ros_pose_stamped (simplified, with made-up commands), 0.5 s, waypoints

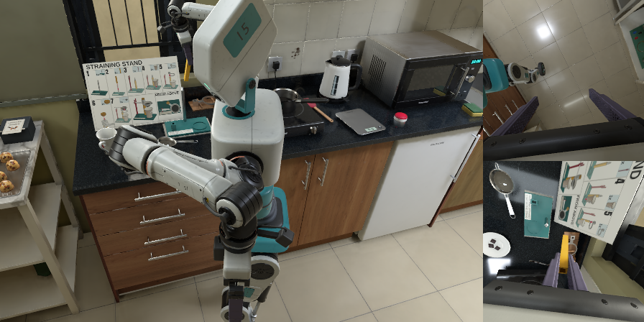R 307 -609 1211, -11 -28 -95, 35 -91 23, 18. L 55 520 1172, 0 0 -100, 0 100 0, 128. Base. Camera 55 937 1850, 0 -79 -62, -100 -2 3
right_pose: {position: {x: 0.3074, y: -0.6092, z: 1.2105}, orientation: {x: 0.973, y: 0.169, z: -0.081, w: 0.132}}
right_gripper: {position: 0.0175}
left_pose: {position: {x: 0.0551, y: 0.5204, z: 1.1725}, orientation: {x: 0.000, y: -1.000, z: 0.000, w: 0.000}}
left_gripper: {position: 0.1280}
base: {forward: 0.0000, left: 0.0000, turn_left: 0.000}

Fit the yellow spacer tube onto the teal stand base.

right_pose: {position: {x: 0.3311, y: -0.5698, z: 1.2318}, orientation: {x: 0.860, y: 0.480, z: -0.141, w: 0.095}}
right_gripper: {position: 0.0098}
left_pose: {position: {x: 0.0553, y: 0.5204, z: 1.1724}, orientation: {x: 0.000, y: -1.000, z: 0.000, w: 0.000}}
